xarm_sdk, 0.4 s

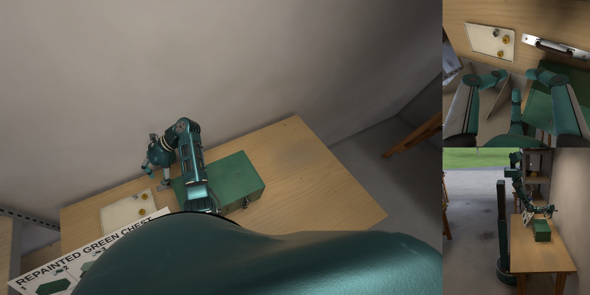R 485 38 171, -17 35 -92, -42 -87 -25, 39, tips 0 -27 153, 24 14 153, -24 14 152. Base. Head -26 57. Camera 93 -30 876, 49 -23 -84, -43 -90 0
arm.set_servo_cartesian([485.0, 38.1, 171.1, -164.6, 17.2, -21.3])
arm.set_gripper_position(224)
arm.move_thumb(0.0, -27.5, 152.7)
arm.move_index(24.2, 14.0, 152.6)
arm.move_middle(-24.1, 13.9, 152.2)
base.move(0.0, 0.0, 0.0)
head.move(-25.6, 57.4)

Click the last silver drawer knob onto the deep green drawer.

arm.set_servo_cartesian([511.2, 129.6, 98.5, -173.8, 7.4, 0.5])
arm.set_gripper_position(222)
arm.move_index(25.1, 14.5, 152.3)
arm.move_middle(-23.7, 13.5, 152.1)
base.move(-0.1, 0.0, 0.0)
